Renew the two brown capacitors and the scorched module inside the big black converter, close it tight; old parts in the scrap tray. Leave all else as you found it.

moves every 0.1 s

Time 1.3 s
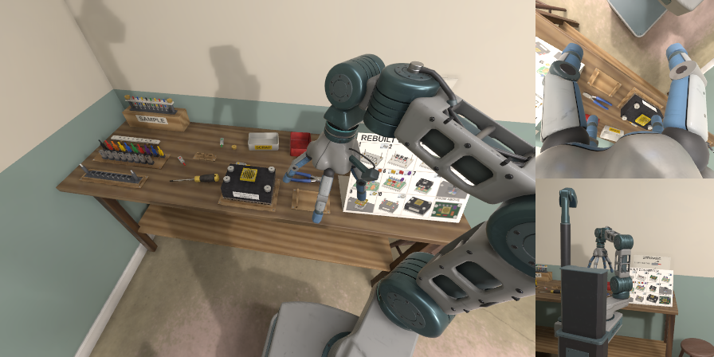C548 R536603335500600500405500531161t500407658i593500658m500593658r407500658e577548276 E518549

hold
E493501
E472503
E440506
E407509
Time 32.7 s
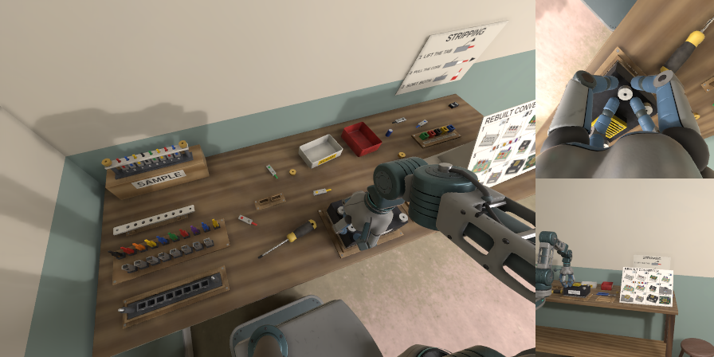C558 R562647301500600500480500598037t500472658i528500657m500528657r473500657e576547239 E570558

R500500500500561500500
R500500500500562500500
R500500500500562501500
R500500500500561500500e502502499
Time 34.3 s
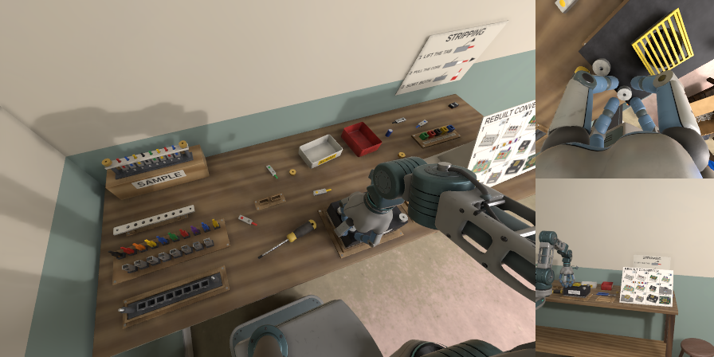C558 R561647301500600500545500411036t500472658i527500657m500527657r473500657e576547240 E570558

R500500500500502500500t500505500i496500500m500496500r504500500
R500500500500504500500
Rt500506500i496500500m500496500r504500500
Rt500505500i496500500m500496500r504500500
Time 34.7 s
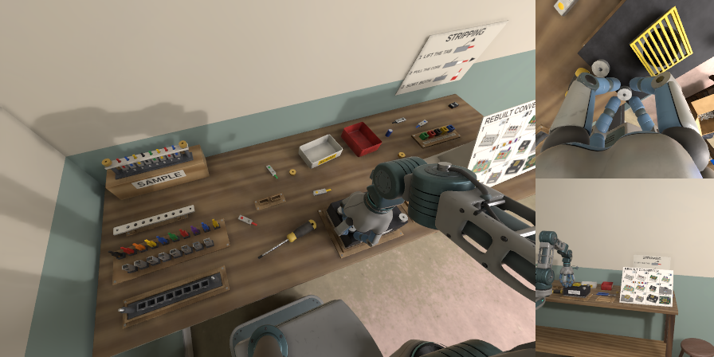C558 R561647301500600500542500409028t500477658i524500657m500524657r476500657e576547240 E570558

Rt500505500i496500500m500496500r504500500
R500500500500496500500t500506500i496500500m500496500r504500500
R501501499500475500500t500500499i496500500m500495500r505500500
R501501499500453500500t500499499i496500500m500501500r499500500
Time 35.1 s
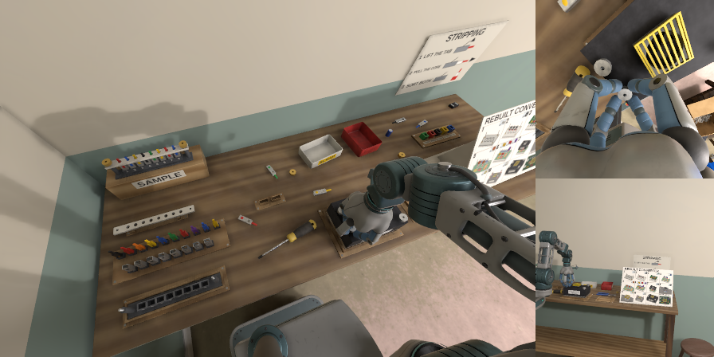C558 R562647301500600500554500416022t500481658i520500657m500521658r479500658e576547240 E570558

R501501499500441500500t500502499i499500500m500499499r501500499
R500501500500438500500t500513495i488500494m500487494r514500493
R500501499500439500500t500519491i478500487m500476487r526500486
R500500499500439500500t500518491i477500487m500476487
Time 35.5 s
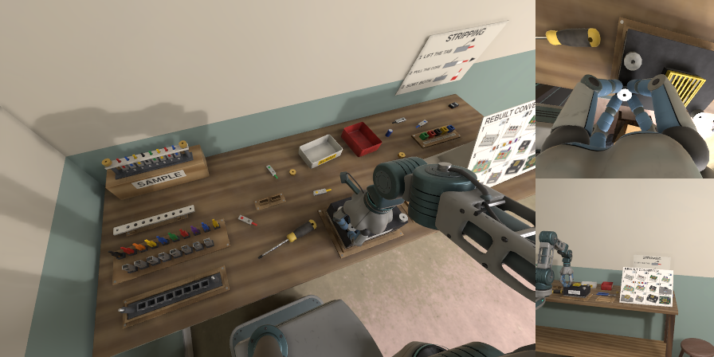C558 R561647301500600500599500486019t500481657i519500657m500519657r480500657e576547239 E570558

R501500499500438500500t500518491i477500486m500476486r524500487
R501500499500438500500t500519490i476500485m500475485r524500486
R501500499500439500500i475500485m500474485r525500486
R501500500500439500500t500520489i474500484m500473484r526500485
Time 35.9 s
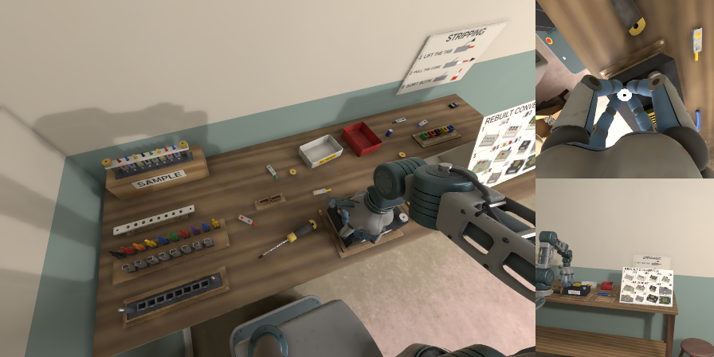C558 R561647301499600500574500568018t500482657i518500657m500519657r481500657e577547239 E570558

R501500500500438500500t500521488i473500483m500472483r527500484
R501500500500438500500t500522488i472500482m500471482r528500483
R501500500500439500500i471500481m501470481r529500482
R501500500501439500500t500523487i470500480m501469480r530500481
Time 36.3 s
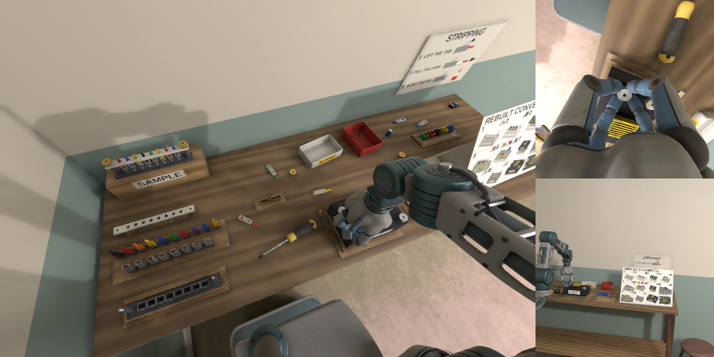C558 R561647301499600499494500600018t500482657i518500657m500519657r481500657e577548240 E570558

R501500500501439500500m501468479r531500480
R501500500500439500500t500524486i468500479m501467478r532500479
R501500501500438499500t500525485i467500478m501466477r533500478
R501500501500438500500
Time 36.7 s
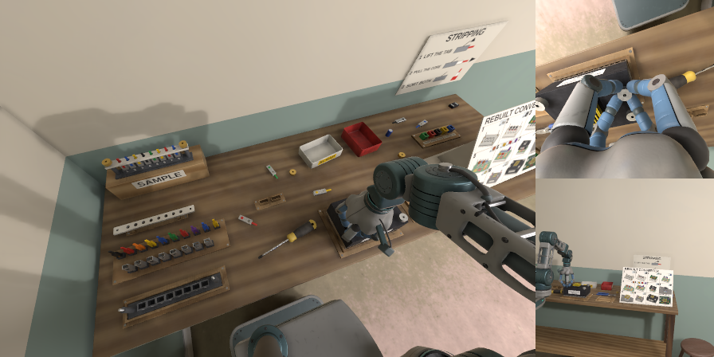C558 R562647301500600499419500559018t500482657i518500657m500519657r481500657e577548239 E570558

R500500501500439500500
R500500501500439500500
R500500500501438500500i467500477m501466476
R500500500501438500500m501466476
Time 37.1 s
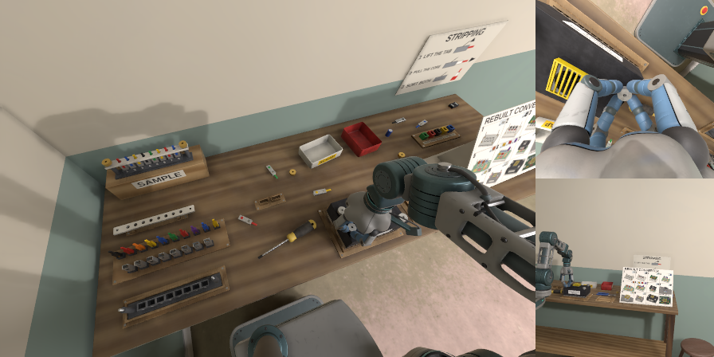C558 R562647301500600499401500486018t500482657i518500657m500519657r481500657e577548240 E570558

R500500500500438500500m501466476
R500500501500439500500i467500478m501466477
R500500500500439500500m501466477
R500500500500442500500m501466477
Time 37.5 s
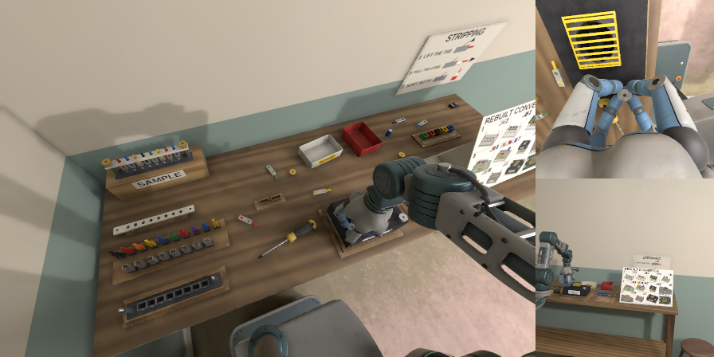C558 R562647301500600500458500409018t500482657i518500657m500519657r481500657e577548239 E570558

R500500500500463500500m502466477
R500500500500485500500m502466477
Rm502466476
Rt500521489i474500484m502472483r527500484
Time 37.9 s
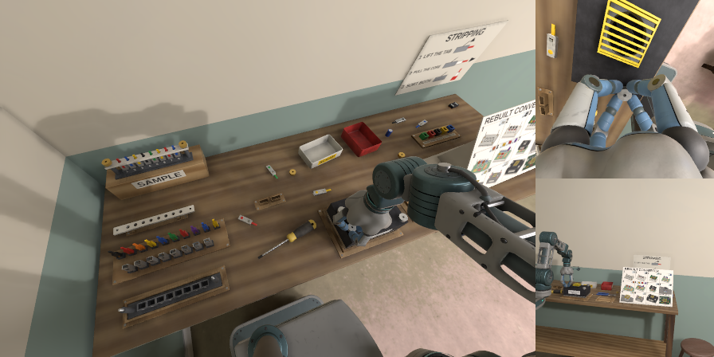C558 R562647301500600500491500400018t500482657i518500657m500519657r481500657e577548239 E570558

Rt500519490i477500486m502475485r524500486
R500500500500500500500t500510495i488500494m501487493r513500494
R500500500500498500500t500501500i499500500m500499500r501500500
R500500500500510500500t500498500i502500500m500502500r498500500
R500500500500535500500t500496500i504500500m500504500r496500500
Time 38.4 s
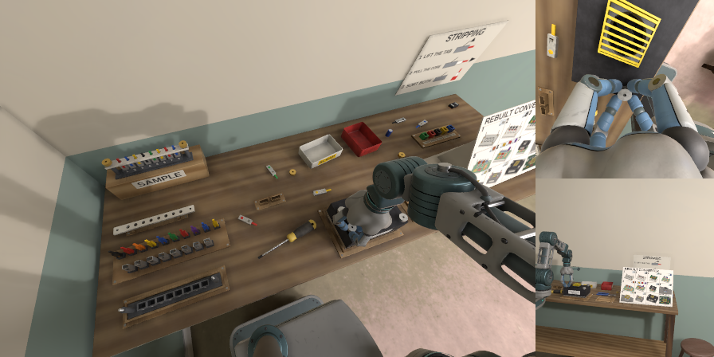C558 R562647301500600500490500400021t500481658i519500657m500520657r480500658e577548239 E570558

R500500500500554500500t500492499i507500499m500507499r493500499
R500500500500560500500t500492500i508500500m500508500r493500500
R500500499500561500500t500495500i505500500m500504500r496500500e501502499
R500500500500562500500
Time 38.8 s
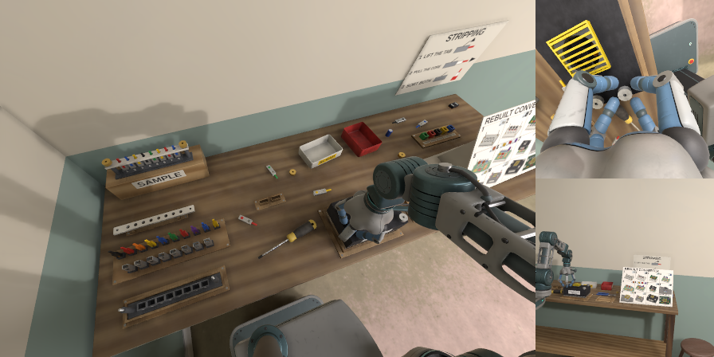C558 R562647301500600500419500442037t500472657i527500657m500528657r473500657e577548239 E570558

R500500499500562500500
R500500500500561500500
R500500500500561500500
R500500500500561500500
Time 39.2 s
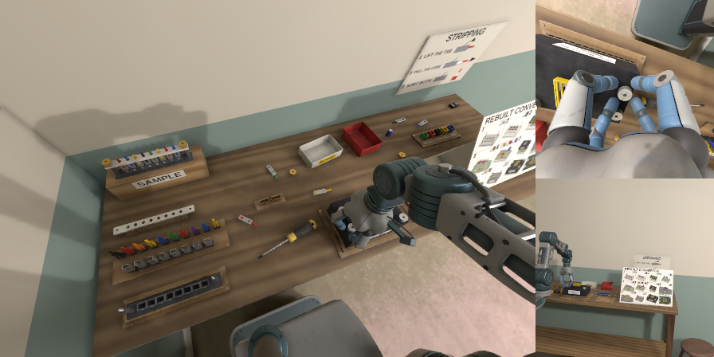C558 R562647301500600500401500515037t500472657i527500657m500528657r473500657e577548239 E570558

R500500500500562500500
R500500500500562500500
R500500500500561501500
R500500500500561501500
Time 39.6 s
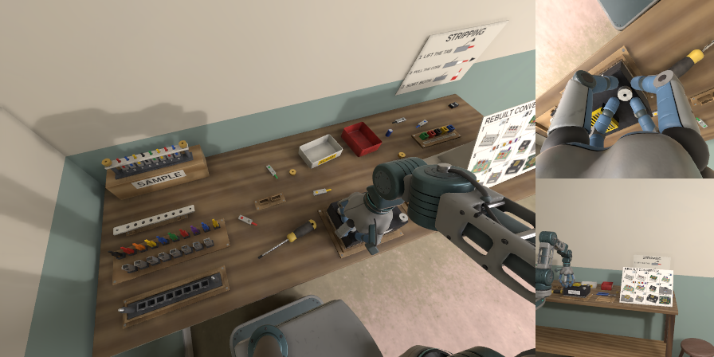C558 R562647301500600500459500591037t500472657i527500657m500528657r473500657e577548239 E570558

R500500500500561500500
R500500500500561500500
R500500500500562500500
R501500500500562500500
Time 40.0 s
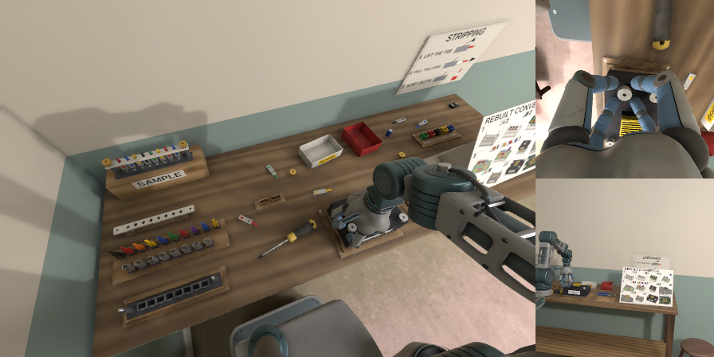C558 R562647301500600500534500594037t500472657i527500657m500528657r473500657e576547239 E570558

R500500500500561500500e502502499
R500499500500561500500
R501499499500561501500
R500500500501561501500
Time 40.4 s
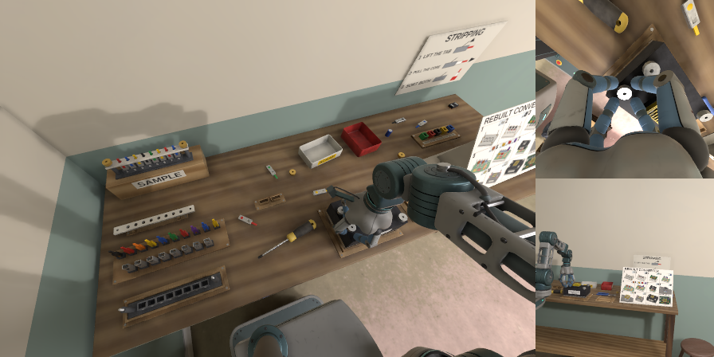C558 R562647301500600500597500522037t500472657i527500657m500528657r473500657e577548240 E570558

R499501500500561500500
R500500499500562500500
R500500500500562500500
R500500500500561500500
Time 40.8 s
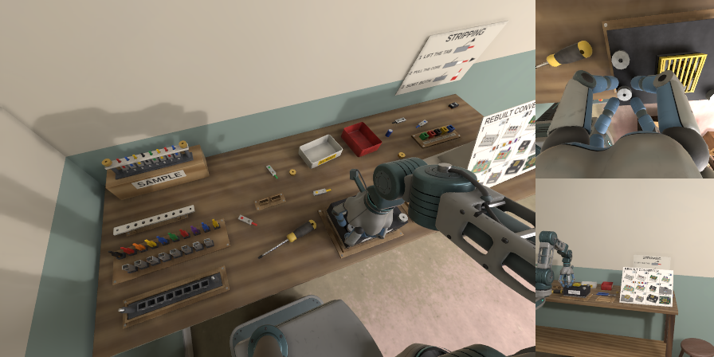C558 R562647301500600500579500439037t500472657i527500657m500528657r473500657e576547239 E570558

R500499500500548500500
R500500500500525500500
R500500500
hold
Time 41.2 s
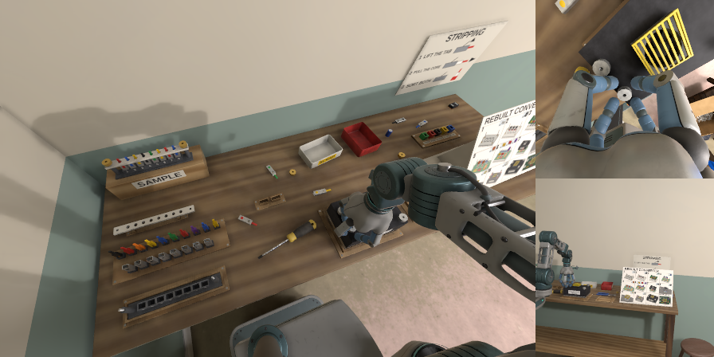C558 R562647301500600500545500411037t500472657i527500657m500528657r473500657e576547240 E570558

hold
R500499500500502500500t500504500i496500500m500496500r504500500
R500499500500503500500
R500499500500503500500t500505500r504500500
